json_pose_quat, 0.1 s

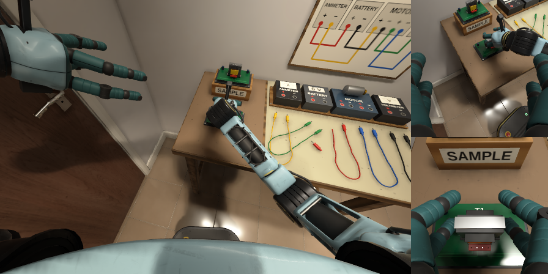R 607 -68 85, 78 -17 -60, -21 -98 0, 40, tips 19 -28 131, 19 28 131, -19 35 132, -19 -34 132. L 389 182 381, 64 -52 -57, -66 -75 -4, 112, tips 19 66 131, 19 -66 131, -19 -66 131, -19 66 131. Base. Camera 123 4 555, 56 2 -83, 3 -100 0
{"right": {"position": [0.607, -0.068, 0.085], "rotation": [0.047, 0.889, -0.093, 0.445], "gripper": 0.040, "thumb": [0.019, -0.028, 0.131], "index": [0.019, 0.028, 0.131], "middle": [-0.019, 0.035, 0.132], "ring": [-0.019, -0.034, 0.132]}, "left": {"position": [0.389, 0.182, 0.381], "rotation": [0.145, 0.826, -0.319, 0.441], "gripper": 0.112, "thumb": [0.019, 0.066, 0.131], "index": [0.019, -0.066, 0.131], "middle": [-0.019, -0.066, 0.131], "ring": [-0.019, 0.066, 0.131]}, "base": [0.000, 0.000, 0.000]}

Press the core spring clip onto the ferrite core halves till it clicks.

{"right": {"position": [0.608, -0.068, 0.088], "rotation": [0.048, 0.890, -0.093, 0.445], "index": [0.019, 0.029, 0.131], "middle": [-0.019, -0.010, 0.114], "ring": [-0.019, 0.010, 0.115]}, "left": {"rotation": [0.144, 0.826, -0.320, 0.441]}}
